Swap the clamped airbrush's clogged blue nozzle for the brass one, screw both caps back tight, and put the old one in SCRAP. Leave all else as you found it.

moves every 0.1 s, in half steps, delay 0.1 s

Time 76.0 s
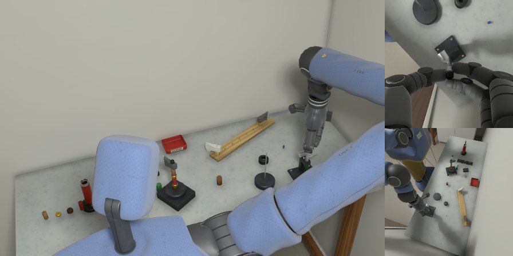C540 R584768539499600500539500592001t500486659i515514661m485505658e622653439

Rt500503498i500493497
R501498496500496498500t500501499i500498499
R500498498500490498500t500499500i500501500m500501500
R500496498500484500500t500498500i500502500m500503500
R500496500500468500500t500496500i500504500m500504500
R500498500500450500500t500495500i500504500m500506501
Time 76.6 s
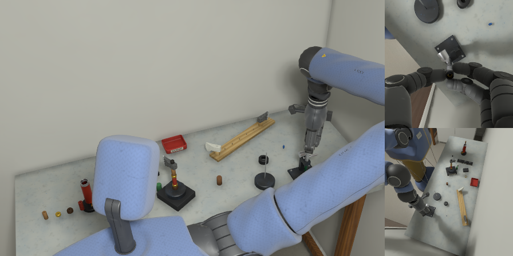C540 R584767539500600500533500595004t500484659i515515662m485506658e622652439

R498498502500430500500t500495499i500506499m500511501e485482508
R498496502500412500500i500502499m500510502
R497496504500406500500
R497496504500406500500m500504501
R495498503500404500500e480476509
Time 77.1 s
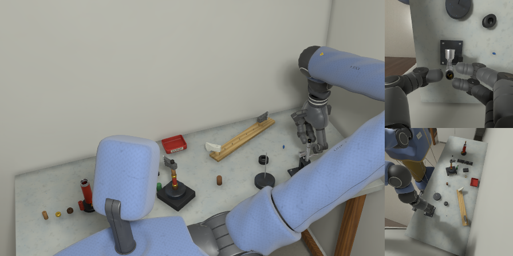C540 R584767540500600500464500593018t500479658i515520661m485517659e617647440

R495496503502402500500
R494496501502402500500t500501500
R492496501500402500500e478476509
R492496499500402500500e474472510
R492498499500402500500e476474508
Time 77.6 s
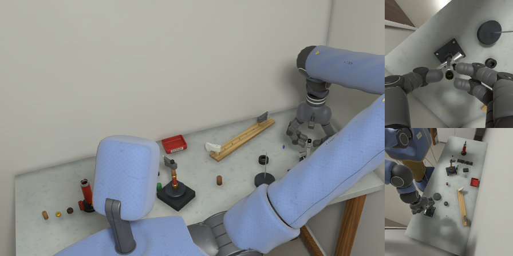C540 R583767541500600499404500527018t500479658i515520661m485519660e611639442

R494496499502400500500e477478506
R492498497502402500500
R493496495502402500500
R493496493500400500500
R495496493500402500500e472474508
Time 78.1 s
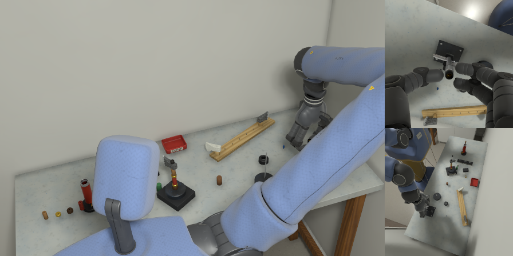C540 R581768541500600500422500438018t500479658i515520661m485519660e603632443

R495498493500402500500
R495496491502402500500
R495496491502402500500
R500496490500404500500e471478503
R499498492500404500500e468478507
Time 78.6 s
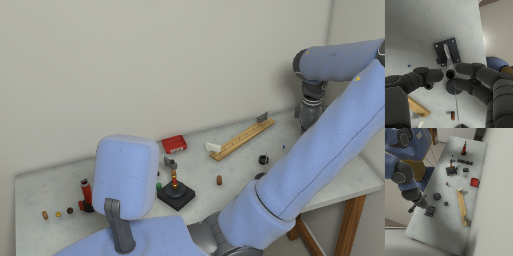C540 R580767540500600500505500400018t500479658i515520661m485519660e595624443

R499496494502406500500e473480506
R501496492502406500500
R503496492500406500500
R505498493500406500500
R505498495500406500500t500505500i500494499m500496500
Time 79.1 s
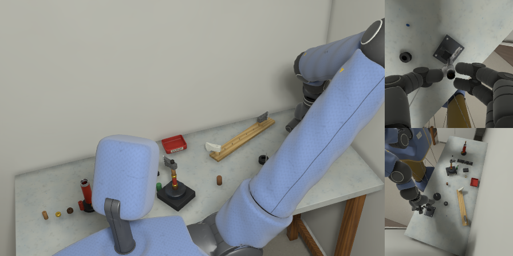C540 R581767538500600500582500442018t500479658i515520661m485519660e586617443

R503496494500408500500
R503496494500414500500m500496500e499500504
R503496496500430500500t500503500i500501500m500495500e533522495
R502498498502450500500t500503500i500500499e552536490
R502496498500470500500t500503500m500496500e546532493
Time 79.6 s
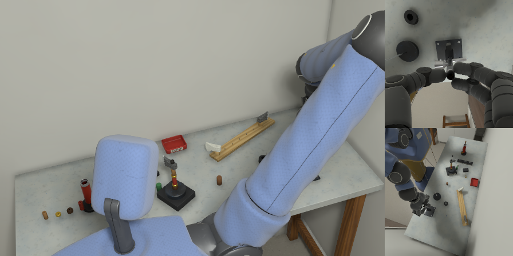C540 R582767538500600500598500520009t500484658i515517660m485515660e584616443

R500496498500486500500t500499500m500495500e532524501
Rt500498500e528520503
R498496498500504500500m500495500e528522501
R499496496500510500500t500503498i500498499m500500499e530526501
R496498497500520500500t500506497i500496498m500499498e541534499
